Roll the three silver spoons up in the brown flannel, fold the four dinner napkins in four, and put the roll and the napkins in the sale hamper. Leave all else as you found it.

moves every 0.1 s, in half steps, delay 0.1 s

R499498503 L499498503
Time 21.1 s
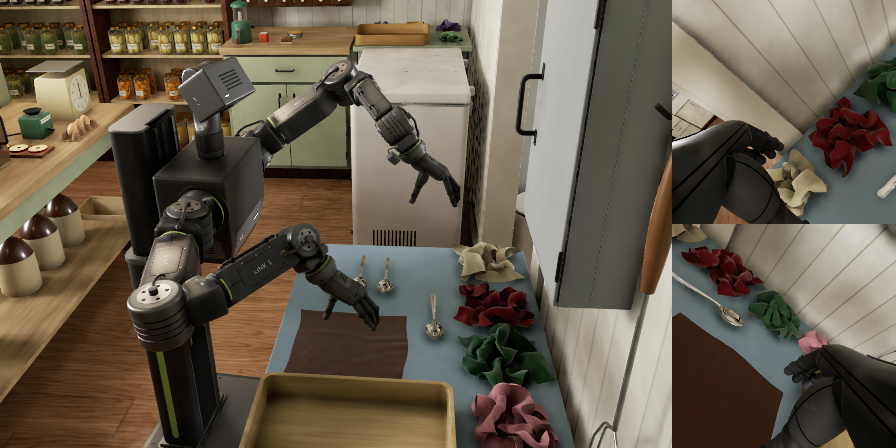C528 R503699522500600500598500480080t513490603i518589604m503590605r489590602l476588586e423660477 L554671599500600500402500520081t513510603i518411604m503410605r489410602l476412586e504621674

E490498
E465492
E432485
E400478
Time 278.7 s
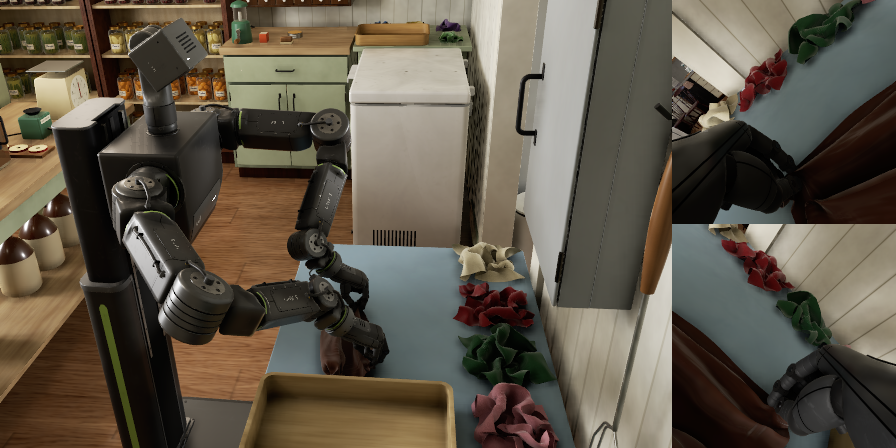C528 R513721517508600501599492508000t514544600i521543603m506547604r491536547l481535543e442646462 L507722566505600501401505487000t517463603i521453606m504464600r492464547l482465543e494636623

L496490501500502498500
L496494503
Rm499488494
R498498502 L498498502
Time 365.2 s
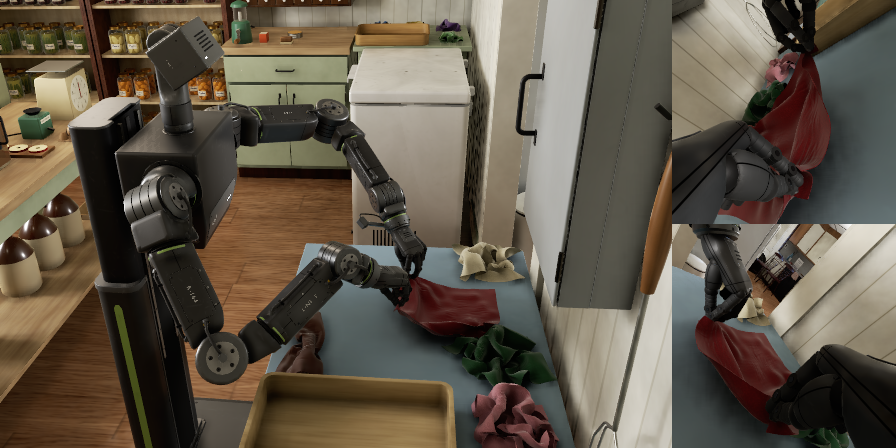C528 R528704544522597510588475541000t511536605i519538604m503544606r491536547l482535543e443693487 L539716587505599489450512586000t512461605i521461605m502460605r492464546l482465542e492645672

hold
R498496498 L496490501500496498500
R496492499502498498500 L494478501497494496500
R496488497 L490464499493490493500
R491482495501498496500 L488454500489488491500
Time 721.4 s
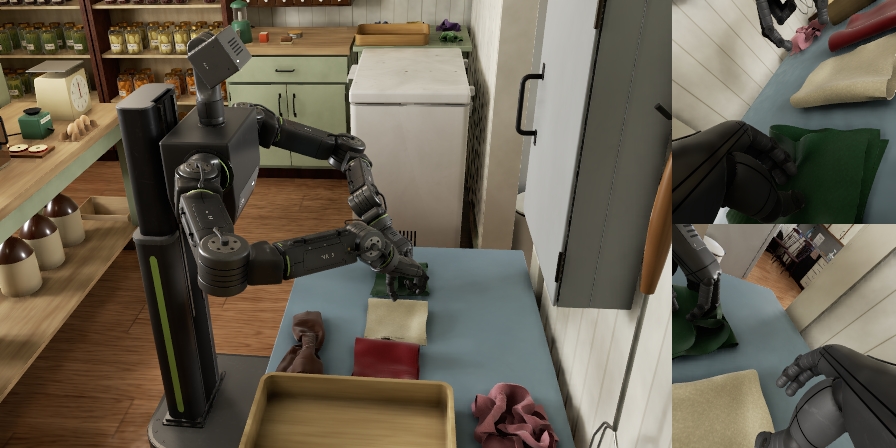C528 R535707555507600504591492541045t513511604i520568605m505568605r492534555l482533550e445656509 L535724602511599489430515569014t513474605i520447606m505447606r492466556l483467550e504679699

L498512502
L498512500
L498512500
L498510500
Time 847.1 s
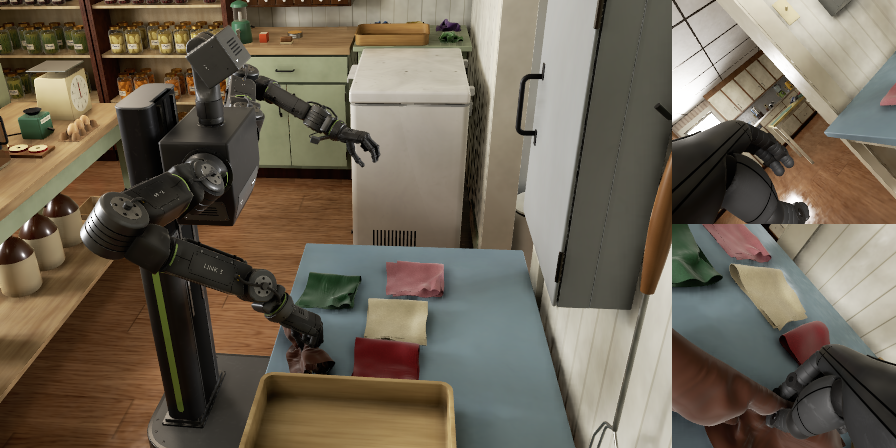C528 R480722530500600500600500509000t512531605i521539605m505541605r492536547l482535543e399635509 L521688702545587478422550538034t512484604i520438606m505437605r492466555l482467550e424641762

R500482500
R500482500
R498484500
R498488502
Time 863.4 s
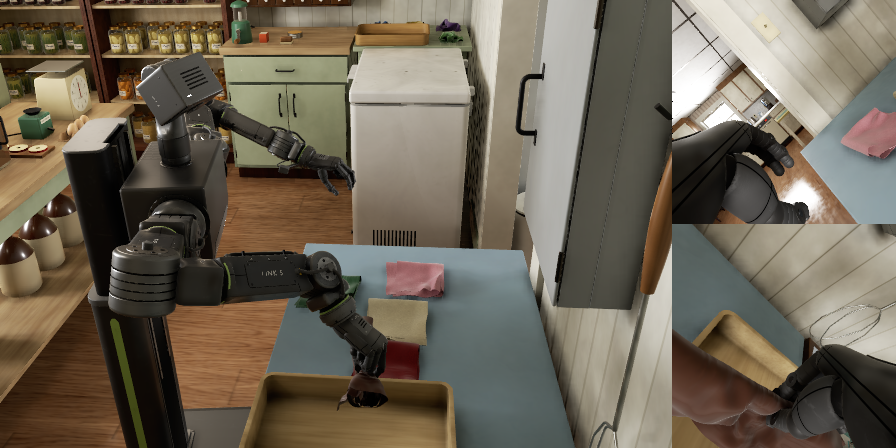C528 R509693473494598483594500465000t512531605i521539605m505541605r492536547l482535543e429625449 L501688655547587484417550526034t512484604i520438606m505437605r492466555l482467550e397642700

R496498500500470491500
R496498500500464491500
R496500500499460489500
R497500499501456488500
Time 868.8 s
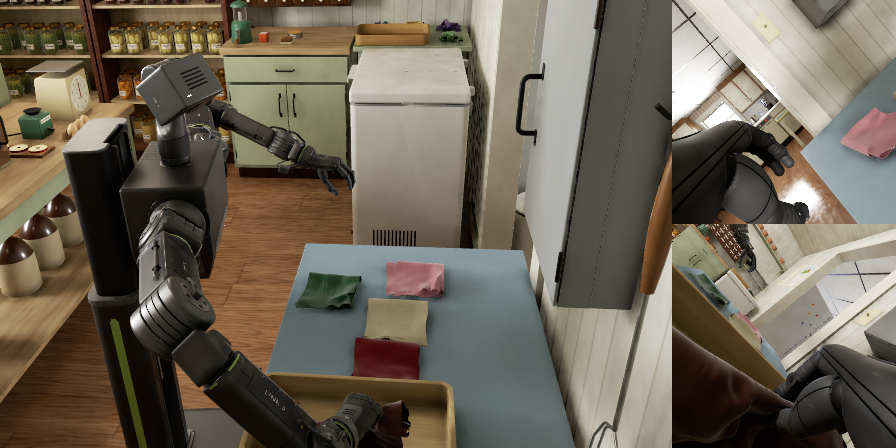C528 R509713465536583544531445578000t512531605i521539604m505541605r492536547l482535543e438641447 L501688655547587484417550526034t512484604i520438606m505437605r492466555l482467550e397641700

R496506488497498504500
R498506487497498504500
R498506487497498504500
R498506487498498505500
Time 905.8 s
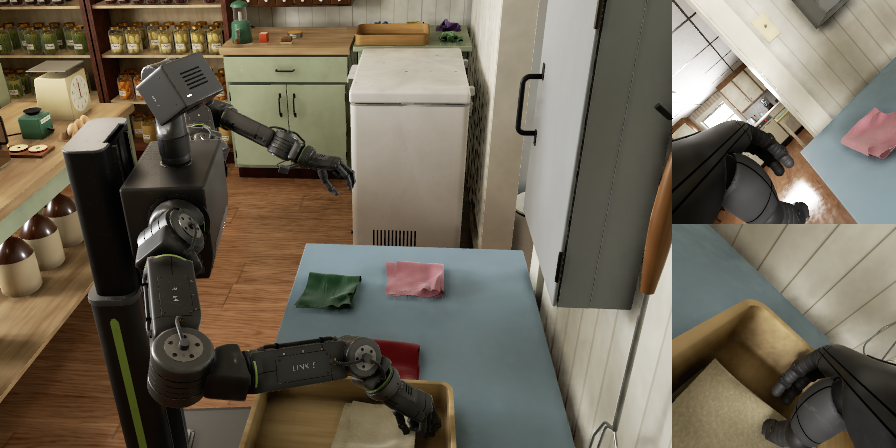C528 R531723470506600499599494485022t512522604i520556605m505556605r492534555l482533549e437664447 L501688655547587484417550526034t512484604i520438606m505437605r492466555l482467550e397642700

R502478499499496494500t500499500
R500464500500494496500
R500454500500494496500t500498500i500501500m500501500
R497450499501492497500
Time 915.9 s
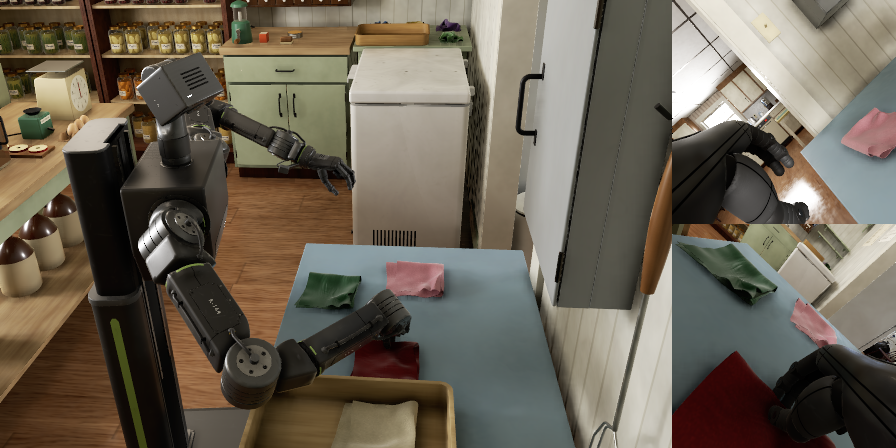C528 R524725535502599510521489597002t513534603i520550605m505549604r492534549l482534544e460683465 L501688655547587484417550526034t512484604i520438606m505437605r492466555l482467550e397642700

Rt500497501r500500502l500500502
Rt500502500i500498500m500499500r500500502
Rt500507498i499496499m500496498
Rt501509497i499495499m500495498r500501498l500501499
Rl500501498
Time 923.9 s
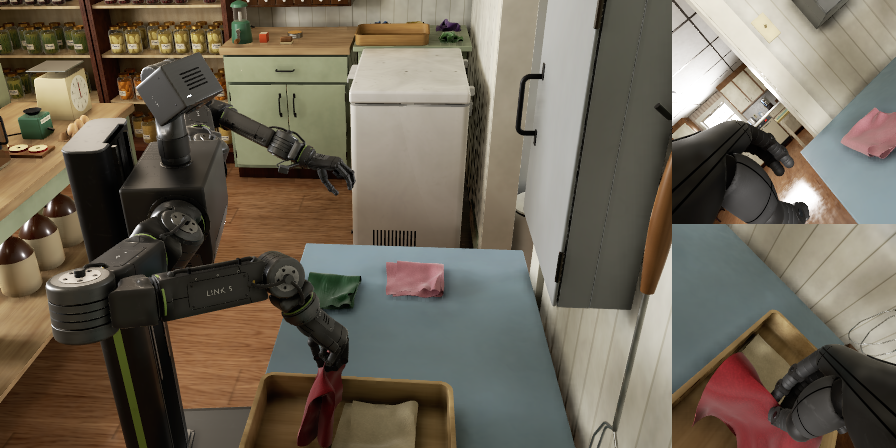C528 R491688476482598502598518490000t513534603i519547605m505547604r491536547l481536543e407634447 L501688655547587484417550526034t512484604i520438606m505437605r492466555l482467550e397642700

R503522501500498509500
R513526500499500507500
R521528498501500506500
R528528497
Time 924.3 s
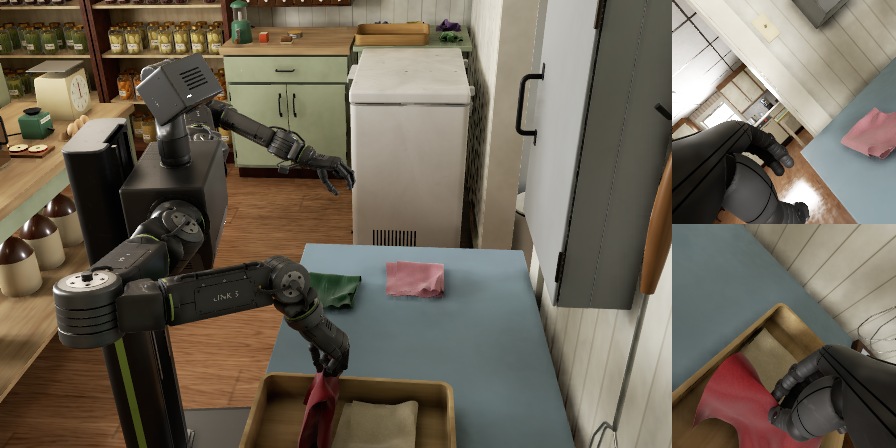C528 R491692476478597502597523491000t513534603i519547605m505547604r491536547l481536543e409635446 L501688655547587484417550526034t512484604i520438606m505437605r492466555l482467550e397642700

R531528495500502504500
R533528494
R538528494
R540526495500502500500
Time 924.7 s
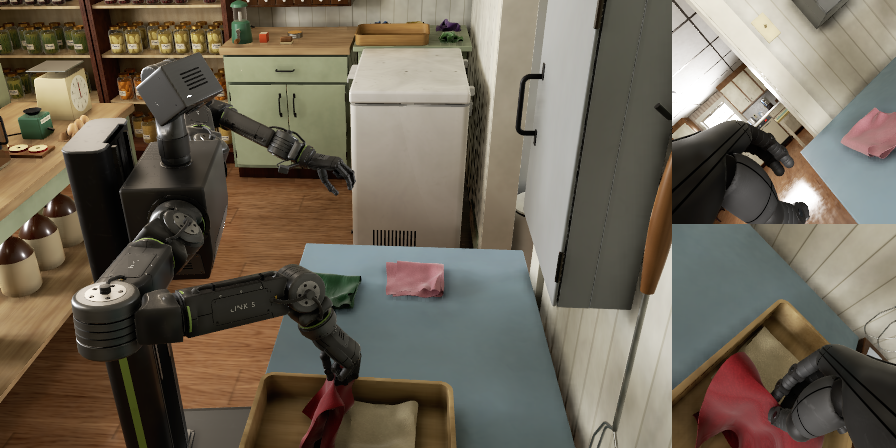C528 R496696476475597503596525491000t513534603i519547605m505547604r491536547l481536543e415640445 L501688655547587484417550526034t512484604i520438606m505437605r492466555l482467550e397642700

R542526494500502500500
R542526494501502502500
R542528494
R545530495500500504500
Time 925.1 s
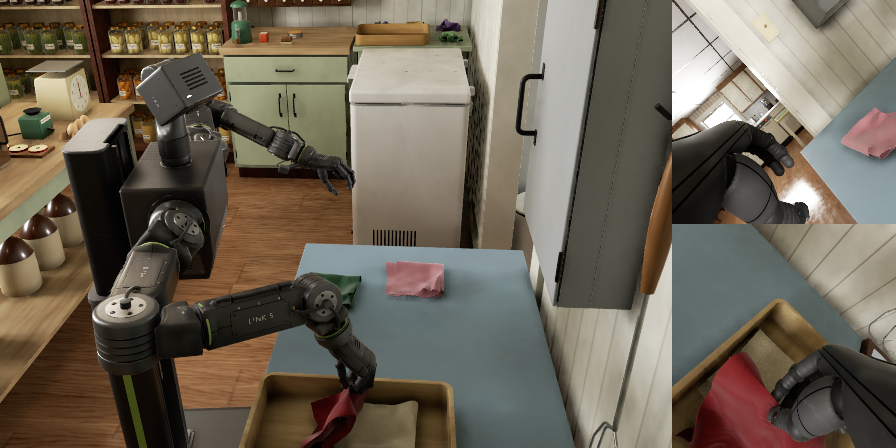C528 R502701475474597503596526490000t513534603i519547605m505547604r491536547l481536543e422645444 L501688655547587484417550526034t512484604i520438606m505437605r492466555l482467550e397642700

R546530494
R546530494500500504500
R546530494
R546530494499502503500
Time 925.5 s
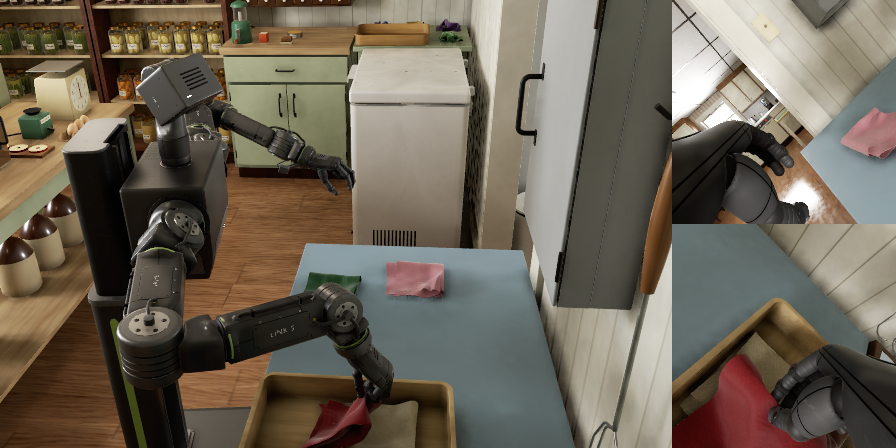C528 R509705474472596503595528490000t513534603i519547605m505547604r491536547l481536543e429652445 L501688655547587484417550526034t512484604i520438606m505437605r492466555l482467550e397642700

R545530495499502503500
R544530493500502504500
R544528493500502504500
R544528493500502504500
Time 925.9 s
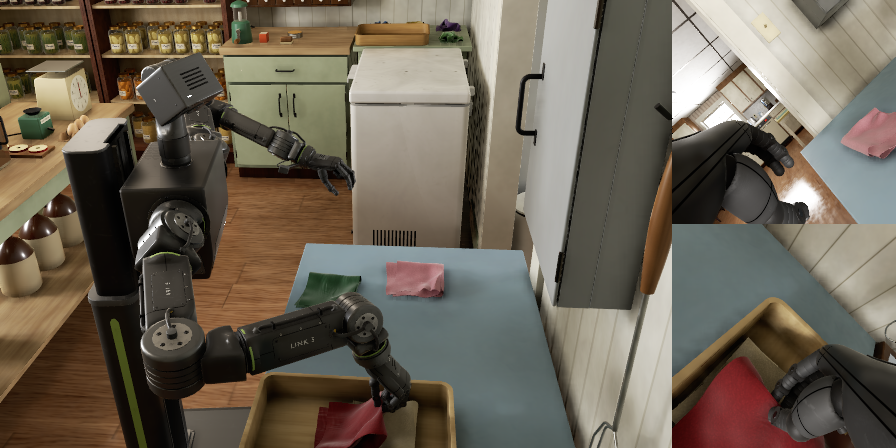C528 R517710473470595504595530489000t513534603i519547605m505547604r491536547l481536543e436659446 L501688655547587484417550526034t512484604i520438606m505437605r492466555l482467550e397642700

R542526494499502503500
R538526496499502503500
R536524495
R533522494
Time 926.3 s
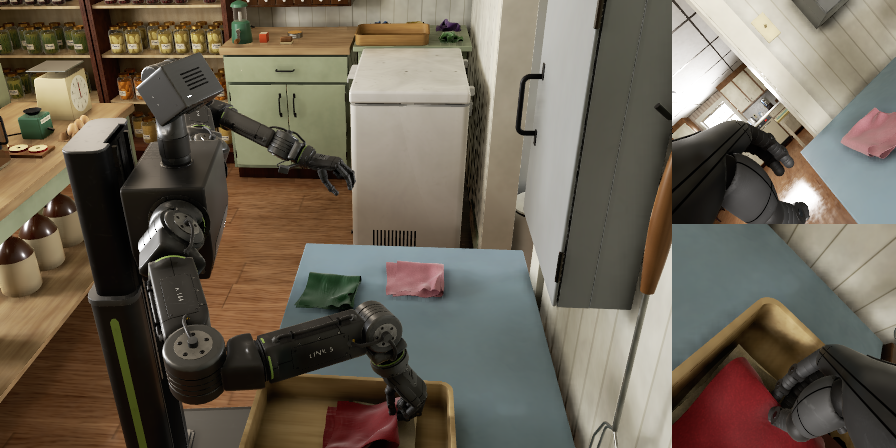C528 R523714472468594504594533488000t513534603i519547605m505547604r491536547l481536543e443664449 L501688655547587484417550526034t512484604i520438606m505437605r492466555l482467550e397642700

R529520496501500502500
R525518496e529506512
R519514497
R513508498
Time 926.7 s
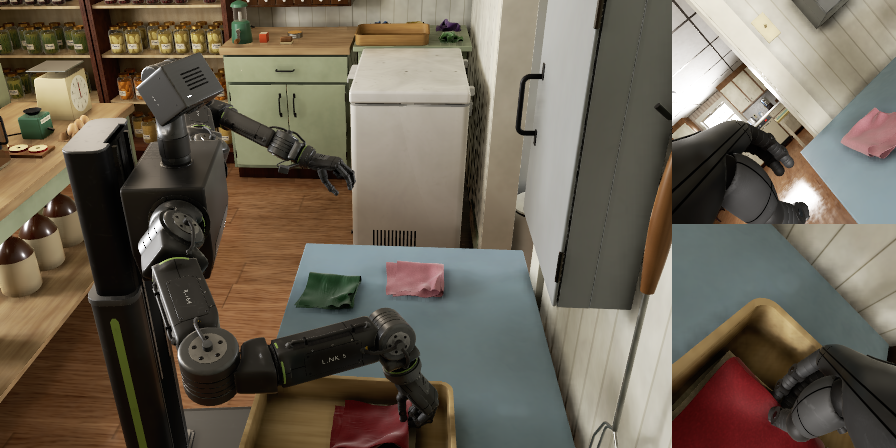C528 R528718471466594505593534488000t513534603i519547605m505547604r491536547l481536543e448667451 L501688655547587484417550526034t512484604i520438606m505437605r492466555l482467550e397642700

hold
hold
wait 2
R503498501498500496500
R506498499498500492500
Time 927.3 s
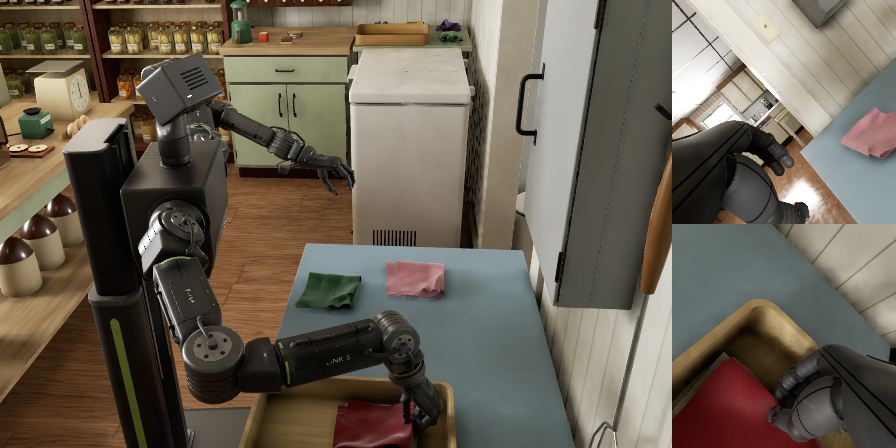C528 R529718471467594505593534488000t513534603i519547605m505547604r491536547l481536543e449667452 L501688655547587484417550526034t512484604i520438606m505437605r492466555l482467550e397642700

R511500499498500487500
R513500498498500483500
R513500498497500481500
R515500499496500479500
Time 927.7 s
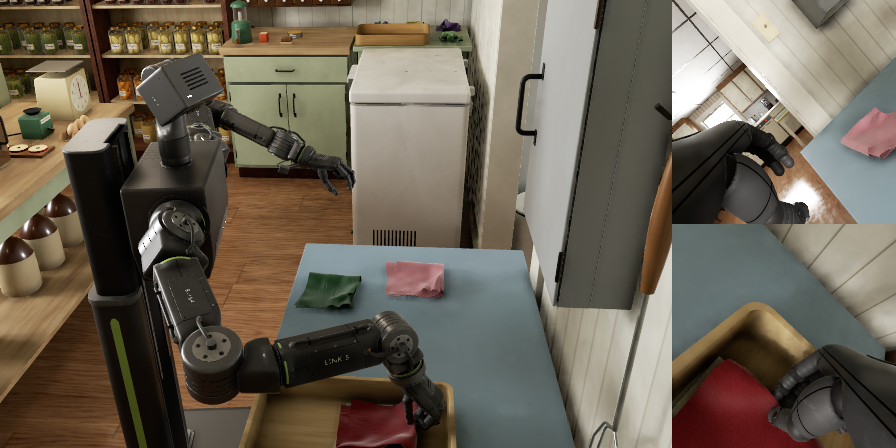C528 R531719471471596504595529488000t513534603i519547605m505547604r491536547l481536543e448667452 L501688655547587484417550526034t512484604i520438606m505437605r492466555l482467550e397642700

R513498500497500481500
R511500499497502486500
R506500499
hold
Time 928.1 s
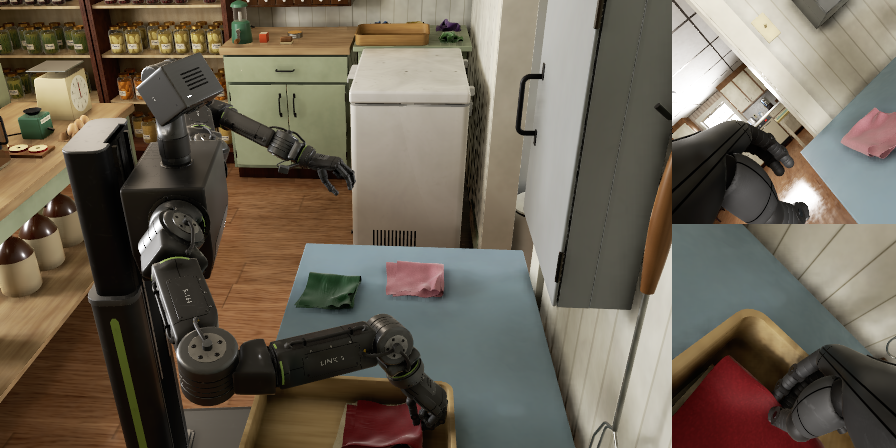C528 R533719471481598502597519487000t513534603i519547605m505547604r491536547l481536543e447667451 L501688655547587484417550526034t512484604i520438606m505437605r492466555l482467550e397642700

R500498500501500497500
hold
hold
hold
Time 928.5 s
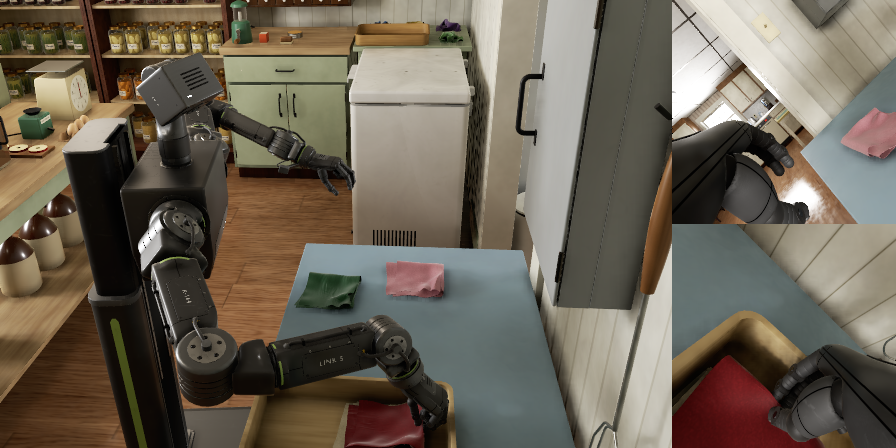C528 R534719471483598502598518487000t513534603i519547605m505547604r491536547l481536543e446667451 L501688655547587484417550526034t512484604i520438606m505437605r492466555l482467550e397642700

R500498500499500494500
R502498499497500490500t501507498i500497499m500497499
R504498498496500484500t501504499i500499500m500499500r500500501l500499501
R504500498496500479500t500498500i500502500m500502500r501497503l501498504
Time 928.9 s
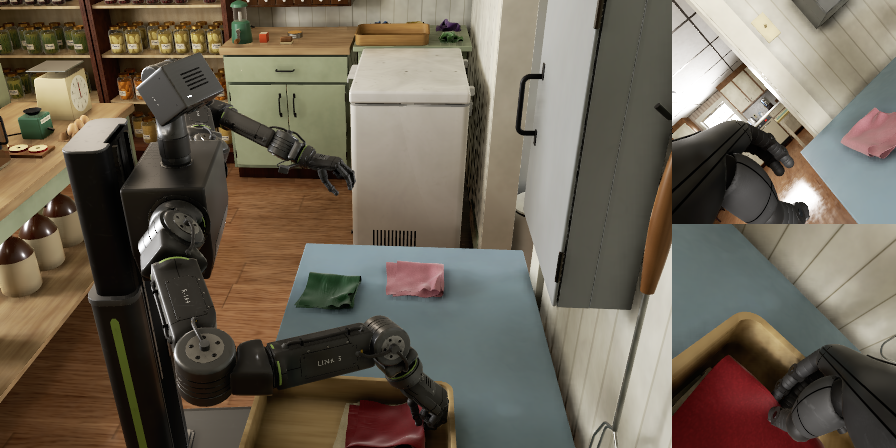C528 R534719470485599502598515487001t513534603i520547605m505547604r491536547l481536543e446667451 L501688655547587484417550526034t512484604i520438606m505437605r492466555l482467550e397642700

R504500498497500477500t500492501i500505501m500506501r500498507l501498506
R504500498496500475500t500493501i500503500m500504501r500499506l500499503
R502500499497500477500t500492501i500505500m500505501r500500504l500500501
R503500501497498477500t500496500i500502500l500500501
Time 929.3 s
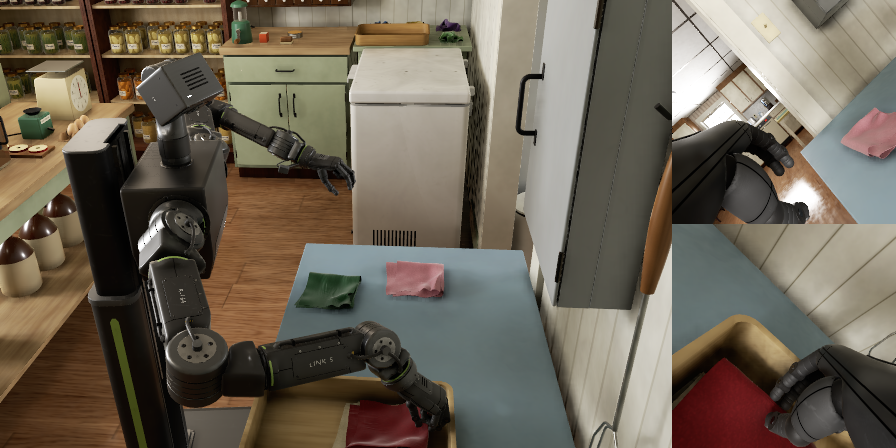C528 R535719470497600500599503487011t513528604i520551605m505551605r491534554l482533548e443666449 L501688655547587484417550526034t512484604i520438606m505437605r492466555l482467550e397642700

R503500501498498479500t500497500i500503500m500503500r500500502
R503500501499498480500t500498500i500502500m500502500r500500501
R503500501498500483500i500502500m500503500l500500501
R503500501499500485500
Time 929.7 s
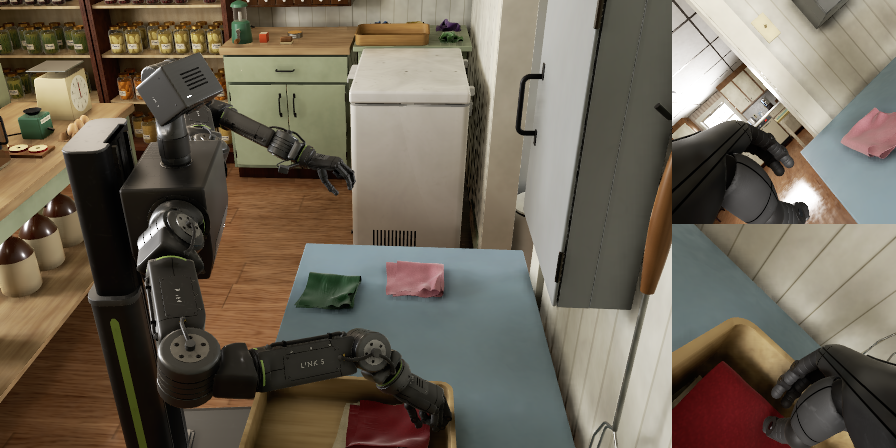C528 R536719470508600498599492487017t513524604i520554605m505553605r492534555l482533549e440665448 L501688655547587484417550526034t512484604i520438606m505437605r492466555l482467550e397642700

R504500500498500487500m501504500
R504500500499500489500l501500501
R504498500500500491500
R504496500499500494500t500498500i500501500m500504501
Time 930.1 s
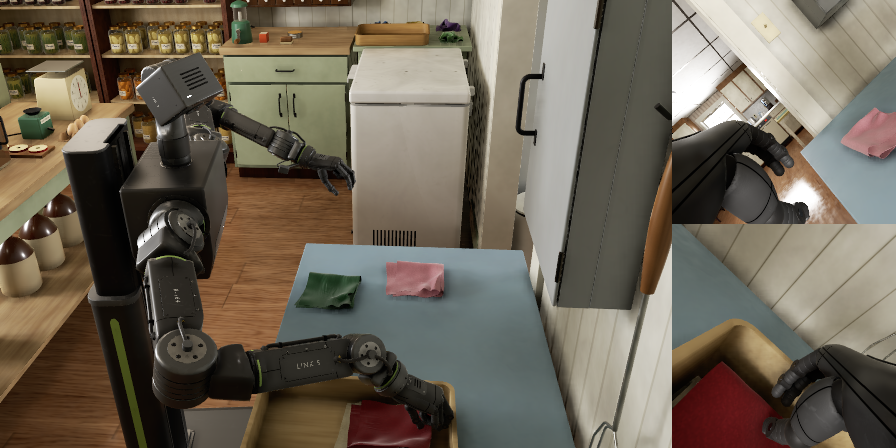C528 R537719470515599498598485487019t513524604i520555605m506555605r492534555l482533550e438665448 L501688655547587484417550526034t512484604i520438606m505437605r492466555l482467550e397642700

R502488499500498496500m500504501
R500476500t500498500i500502500m500505501
R498462501499494498500m500505500
R495452503500492500500t500499500i500502500m500504500
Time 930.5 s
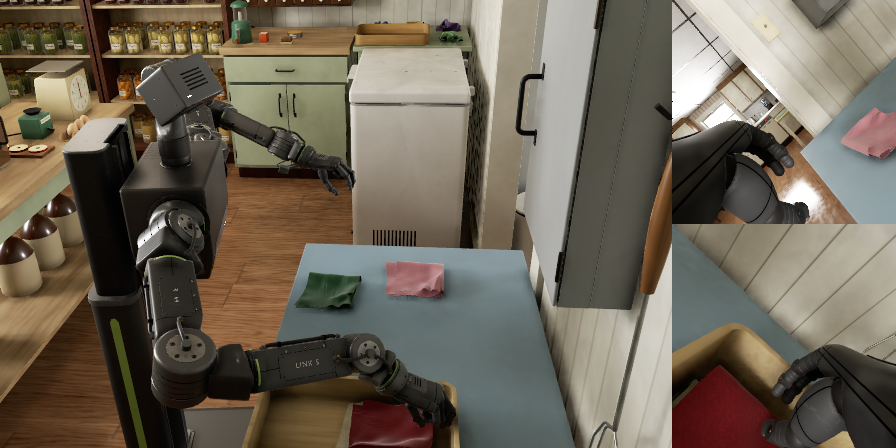C528 R538717470517598498598482488023t512522604i520557605m506558605r492534555l482533550e438665448 L501688655547587484417550526034t512484604i520438606m505437605r492466555l482467550e397642700

R489448505500488500500m500501500
R482446509501486502500t500499500m500499500
R470448515499480503500t500499500m500498500
R459450521499476503500t500498500i500501500
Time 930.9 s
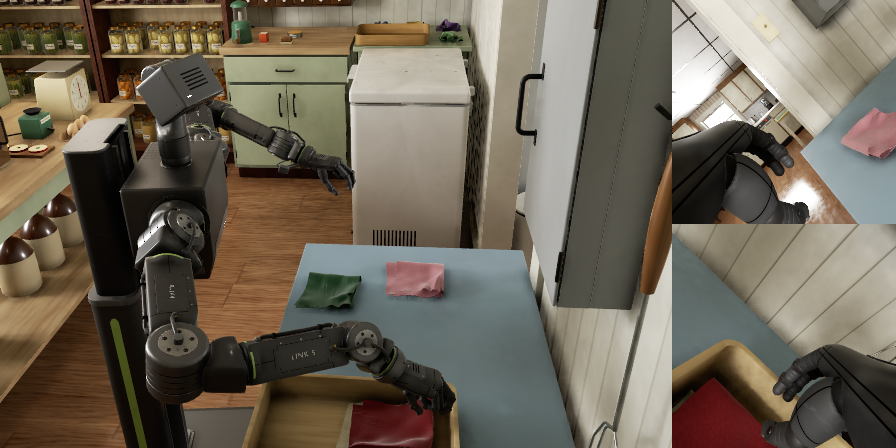C528 R537710471517598499598483494026t512521604i520558605m506560605r492534555l482533550e436662447 L501688655547587484417550526034t512484604i520438606m505437605r492466555l482467550e397642700

R451452527500472504500
R449456528500472504500i500501500
R453464526500476504500m500501500
R459472521500480504500
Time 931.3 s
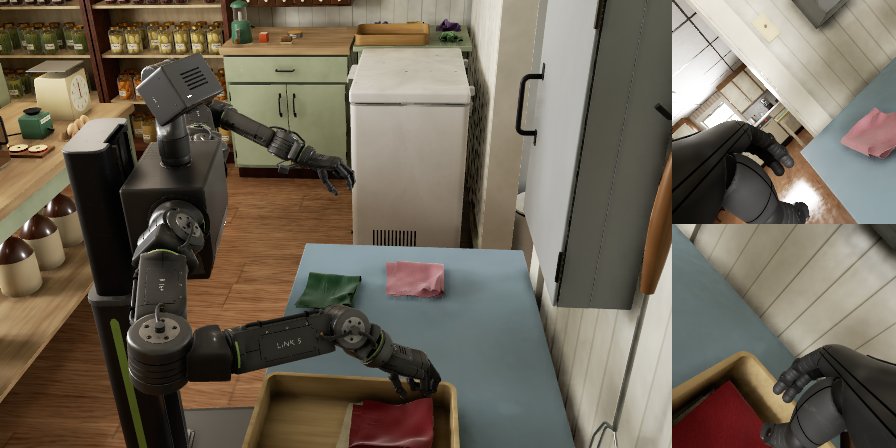C528 R530703475516599500599484507027t512519604i520559605m506559605r492534555l482533550e431655445 L501688655547587484417550526034t512484604i520438606m505437605r492466555l482467550e397642700

R471482515501486502500
hold
hold
hold
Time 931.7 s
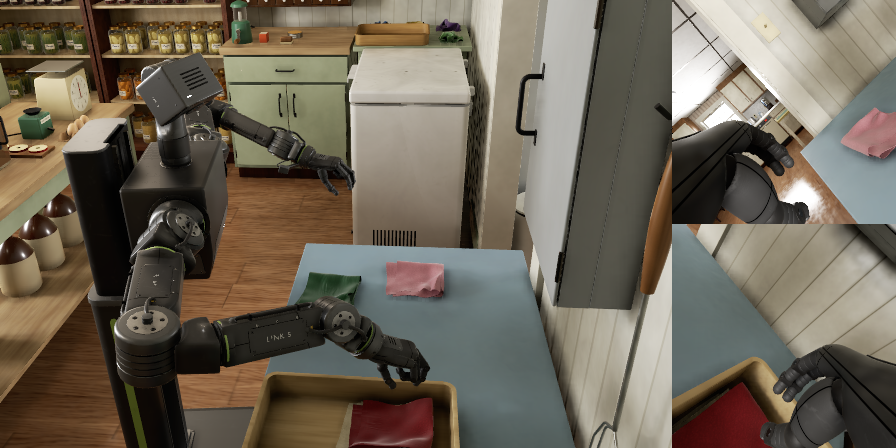C528 R526700477514599502598485515028t512519604i520559605m506560605r492534555l482533550e428652445 L501688655547587484417550526034t512484604i520438606m505437605r492466555l482467550e397642700

hold
B500501500
B498510502
B496525504
B493540507
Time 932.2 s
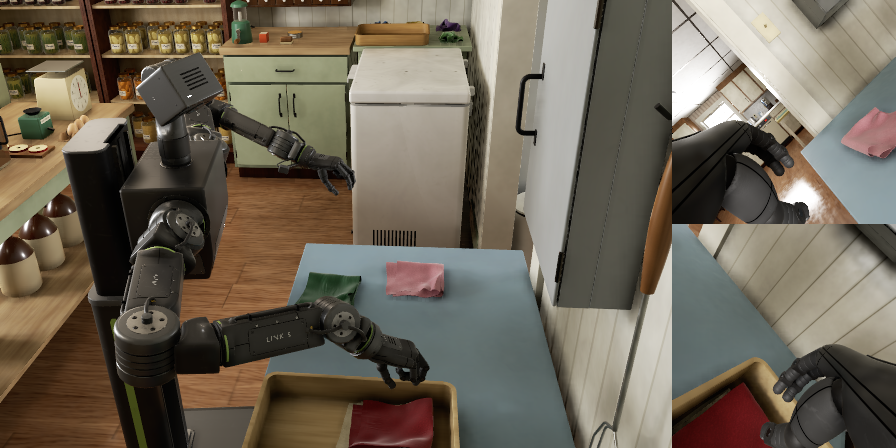C528 R526701478514599502598486515028t512519604i520559605m506560605r492534555l482533550e427651446 L501688655547587485417550526034t512484604i520438606m505437605r492466555l482467550e396642701

B492547508
B492545508
B494534505
B497517503
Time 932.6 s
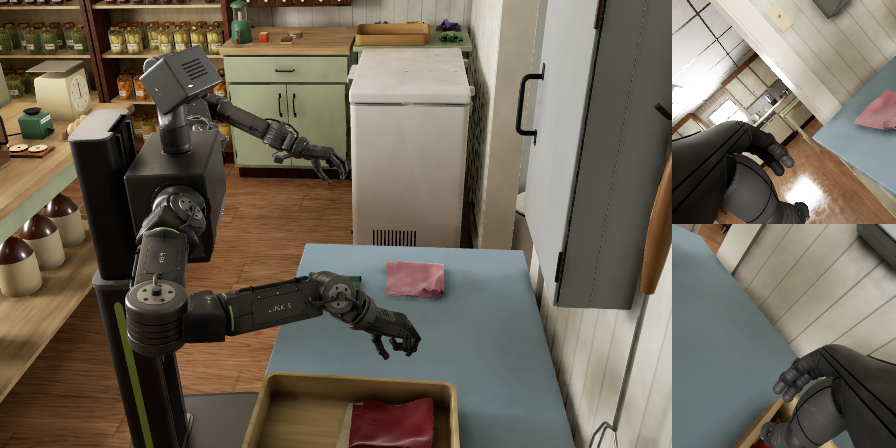C528 R524699499514599502597485517028t512519604i520559605m506560605r492534555l482533550e427651464 L495688677548587485417550524034t512484604i520438606m505437605r492466555l482467550e390642718

hold
hold
hold
hold
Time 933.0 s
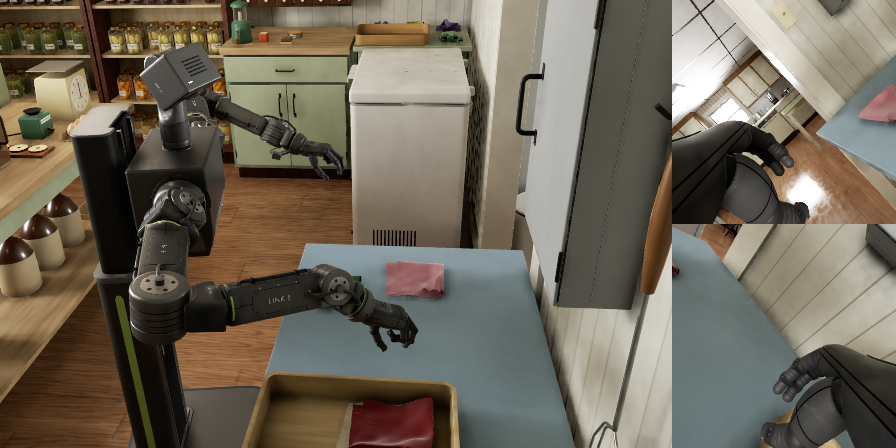C528 R524700503514599502597486518028t512519604i520559605m506560605r492534555l482533550e426651468 L494688679548587486417550524034t512484604i520438606m505437605r492466555l482467550e389642723

hold
hold
hold
hold
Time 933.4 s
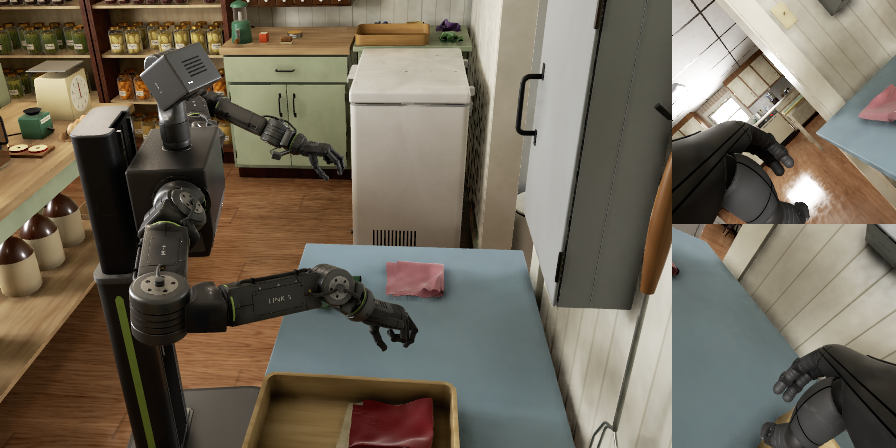C528 R524700503514599502597486518028t512519604i520559605m506560605r492534555l482533550e427651468 L494688680548587486417550524034t512484604i520438606m505437605r492466555l482467550e389642722

R501500517500492500500
R505500538500484500500
R510500564500472500500
R516502581500464500500
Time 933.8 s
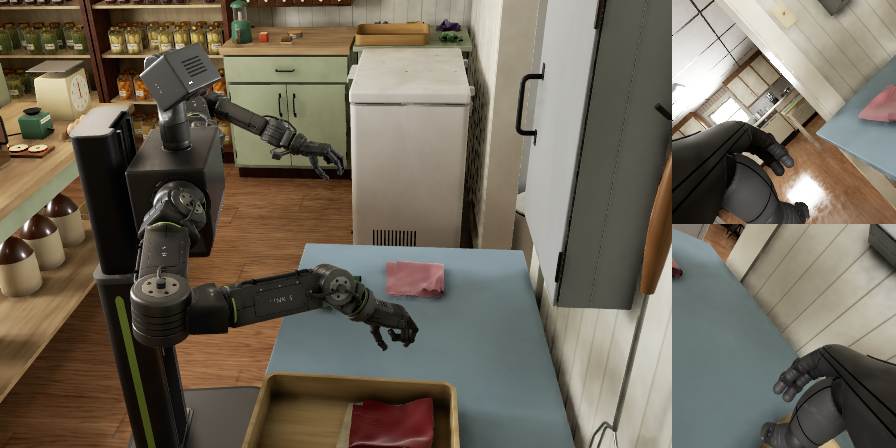C528 R524700505514599503597486520028t512519604i520559605m506560605r492534555l482533550e427652468 L494688680548587486417550524034t512484604i520438606m505437605r492466555l482467550e389642722

R520504597500456500500
R523504609500452500500
R524506619500450500500
R523506624502448499500
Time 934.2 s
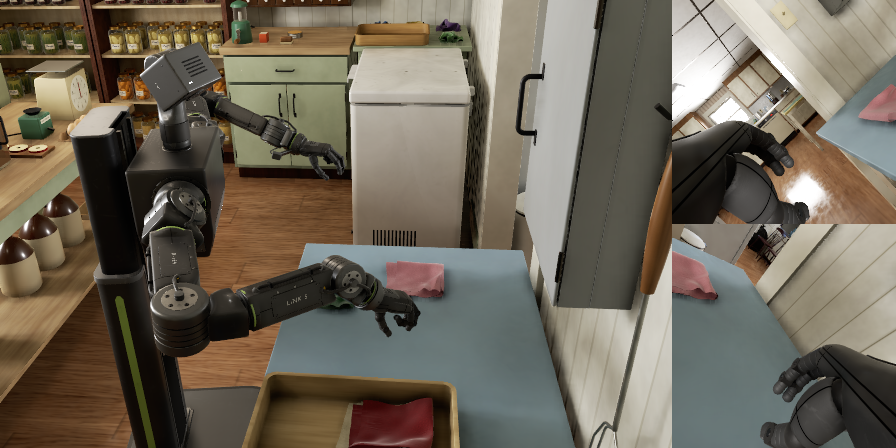C528 R527701518513599505591486540028t512519604i520559605m506560605r492534555l482533550e435659470 L494688680548587486417550524034t512484604i520438606m505437605r492466555l482467550e389642722

R524506626502450499500
R523508624502452499500
R524510621500456500500
R524512621498458501500
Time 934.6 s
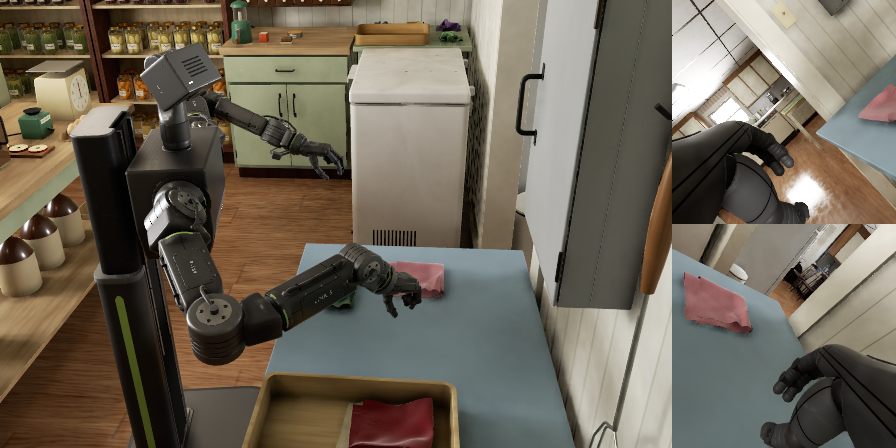C528 R531702537511599509577486562028t512519604i520559605m506560605r492534555l482533550e448669476 L494688680548587486417550524034t512484604i520438606m505437605r492466555l482467550e389642722

R527512622498460501500e590534572
R527514627496460502500
R529516630496460502500
R528518633495460503500
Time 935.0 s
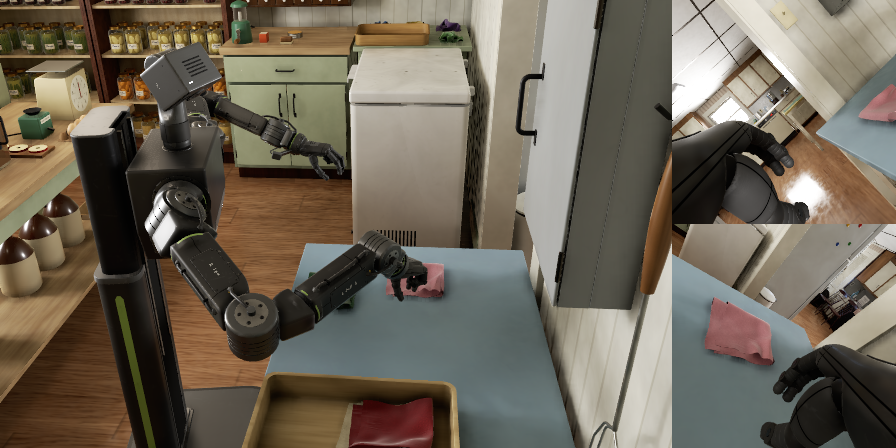C528 R535704556508599510562487578028t512519604i520559605m506560605r492534555l482533550e461675487 L494688680548587486417550524034t512484604i520438606m505437605r492466555l482467550e389642722

R529520630495462503500
R528520628493464503500
R525522623493466503500
R525522617492468502500
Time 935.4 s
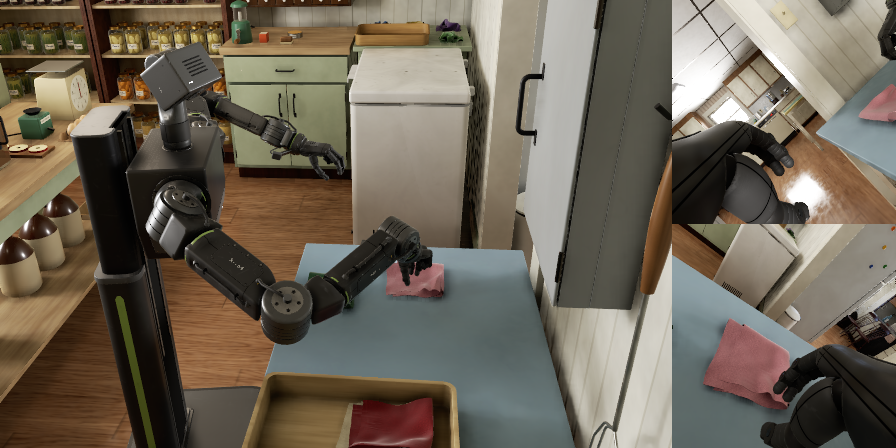C528 R540708576504600508545491589028t512519604i520559605m506560605r492534555l482533550e474678502 L494688680548587486417550524034t512484604i520438606m505437605r492466555l482467550e389642722

R522524607494472501500
R520524597494476501500
R517526587494480501500
R515526579494482501500
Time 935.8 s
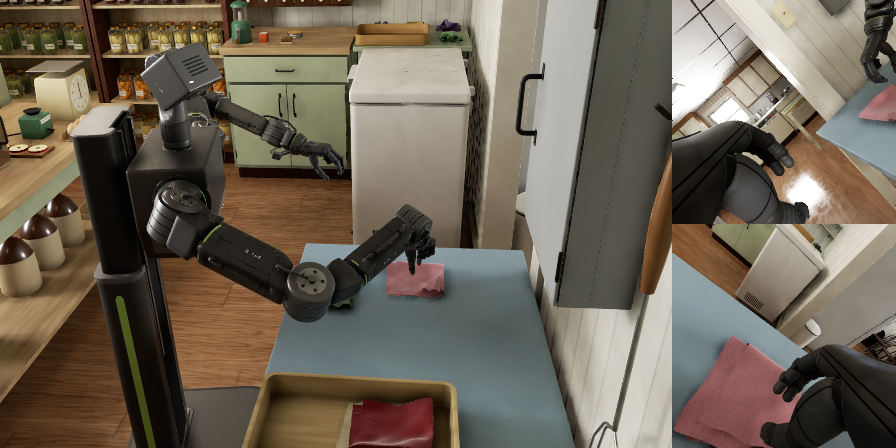C528 R544712593501600505530495595028t512519604i520559605m506560605r492534555l482533550e483679519 L494688680548587486417550524034t512484604i520438606m505437605r492466555l482467550e389642722

R515528573494484501500
R513532569494486501500
R513534565494488501500
R514534562493488499500
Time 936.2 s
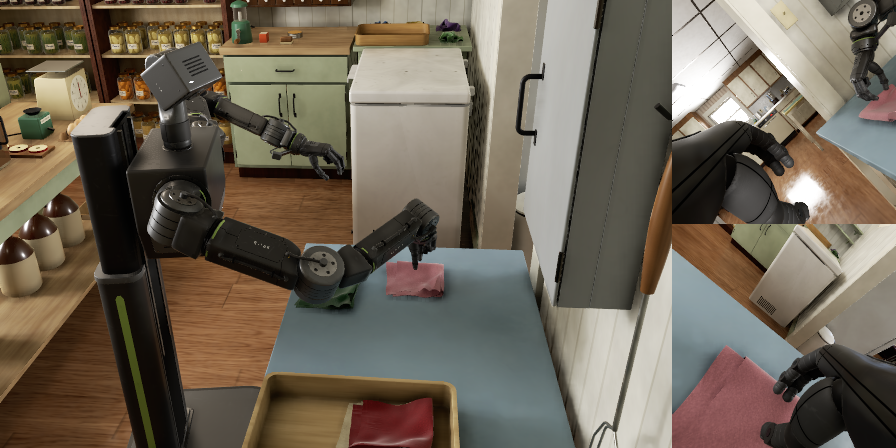C528 R546716605499600501521499598028t512519604i520559605m506560605r492534555l482533550e487678533 L494688680548587486417550524034t512484604i520438606m505437605r492466555l482467550e389642722

R511532555493490499500
R510528549493490499500t500499500i500501500
R506524537
R504518527496494500500
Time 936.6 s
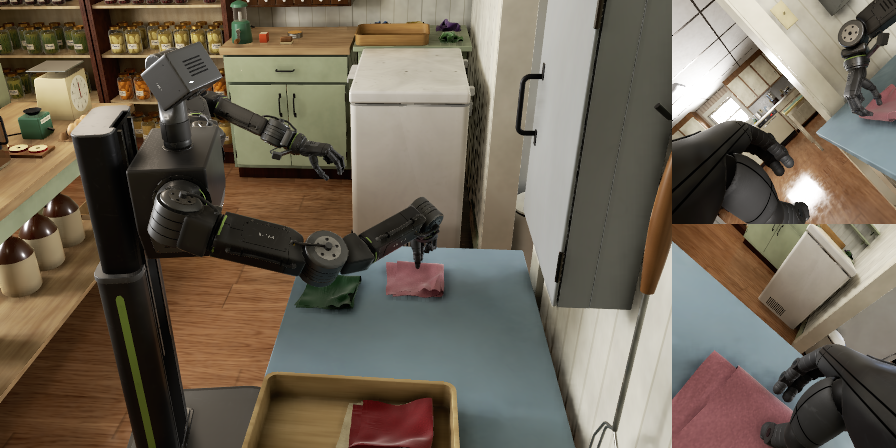C528 R548721614499600497515503599028t512519604i520559605m506560605r492534555l482533550e489677546 L494688680548587486417550524034t512484604i520438606m505437605r492466555l482467550e389642722

hold
hold
hold
R499500498
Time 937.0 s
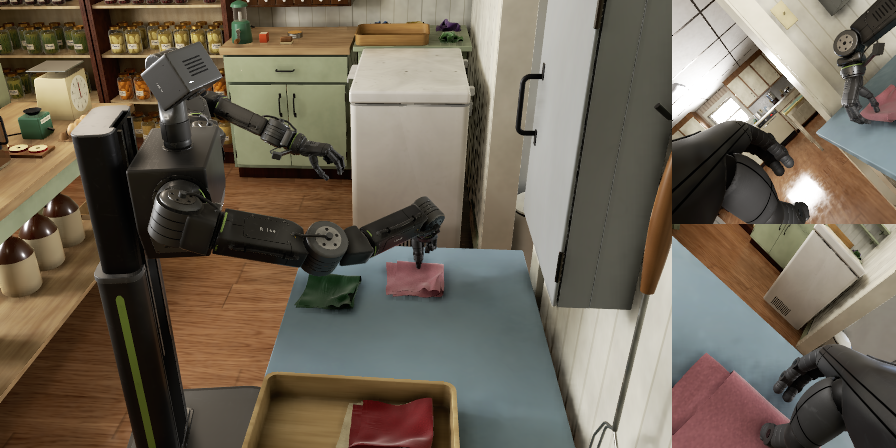C528 R549724617499600495513505599029t512519604i520560605m506560605r492534555l482533550e489675553 L494688680548587486417550524034t512484604i520438606m505437605r492466555l482467550e389642722

hold
hold
R497498499
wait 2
R499500498
R499502498
R499504498
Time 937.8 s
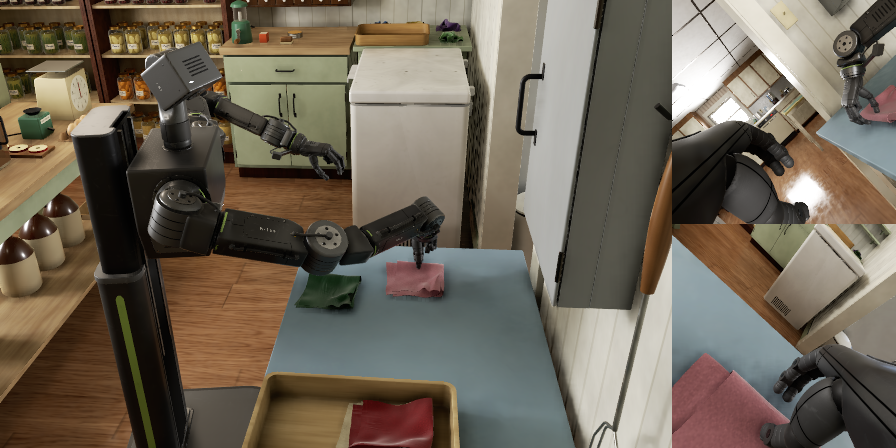C528 R549724617499600495513505599029t512518604i520560605m506560605r492534555l482533550e489675553 L494688680548587486417550524034t512484604i520438606m505437605r492466555l482467550e389642722

R497504499
R497506499
R497506499502500499500
hold
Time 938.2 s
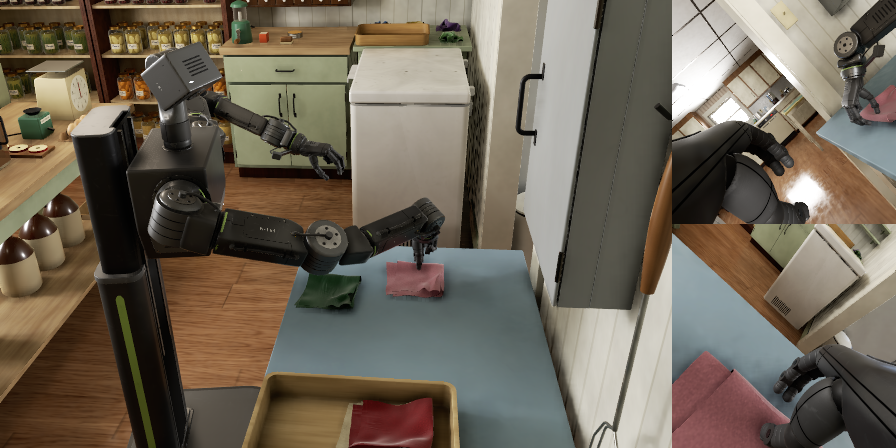C528 R549725617499600495513505599029t512518604i520560605m506560605r492534555l482533550e488675554 L494688680548587486417550524034t512484604i520438606m505437605r492466555l482467550e389642722

R497504499
R497504499
R497506499
hold
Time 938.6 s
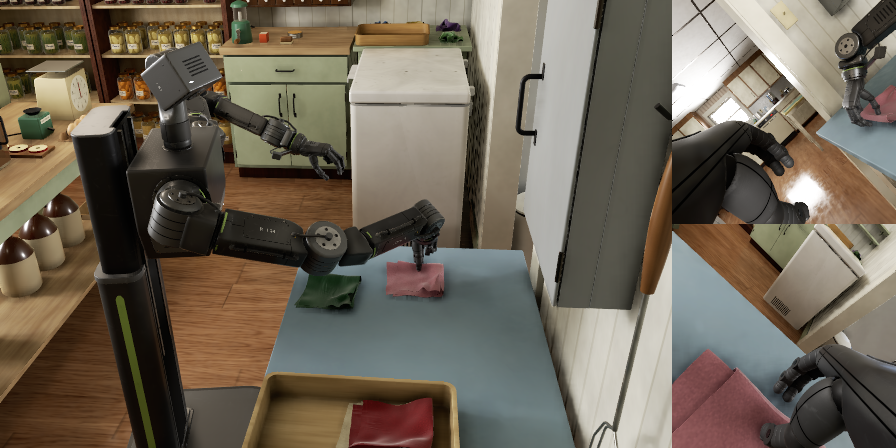C528 R549726617499600496513504599029t512518604i520560605m506560605r492534555l482533550e488676554 L494688680548587486417550524034t512484604i520438606m505437605r492466555l482467550e389642722

R498504496
hold
hold
R497498499t501500500
hold
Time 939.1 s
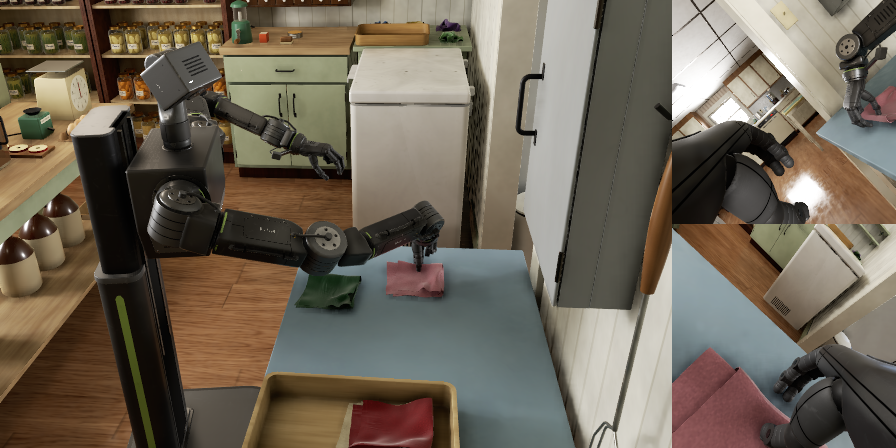C528 R549726618499600496513504599029t512518604i520560605m506560605r492534555l482533550e488676554 L494688680548587486417550524034t512484604i520438606m505437605r492466555l482467550e389642722

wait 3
R498498496
R498496496t500500501
R498492496
R497488495
R497486495
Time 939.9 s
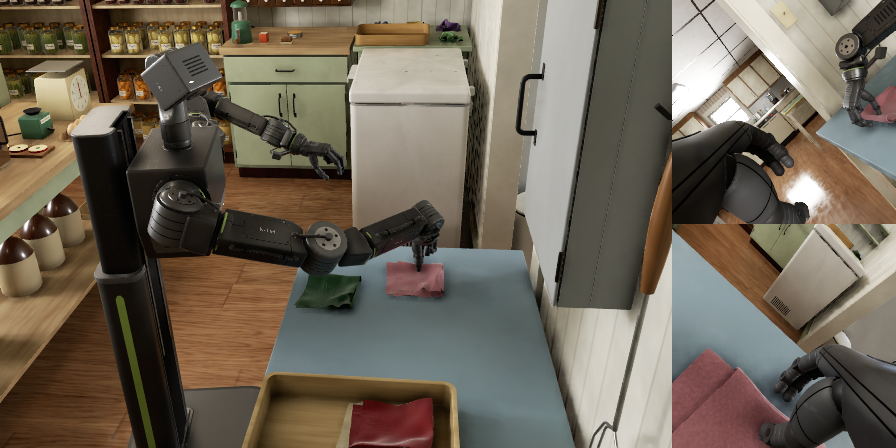C528 R549726617499600496513504599029t513518605i520560605m506560605r492534555l482533550e488676554 L494688680548587486417550524034t512484604i520438606m505437605r492466555l482467550e389642722

R497488493t500500499
R496492491
R496498491
R497502493
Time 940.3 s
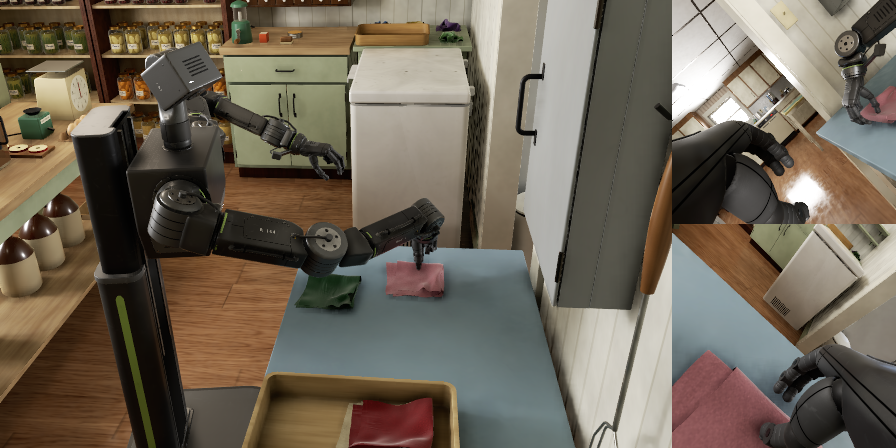C528 R549724617500600496513504599029t513519604i520560605m506560605r492534555l482533550e488676553 L494688680548587486417550524034t512484604i520438606m505437605r492466555l482467550e389642722

R497506495
R498506496
R497508499
R497506499
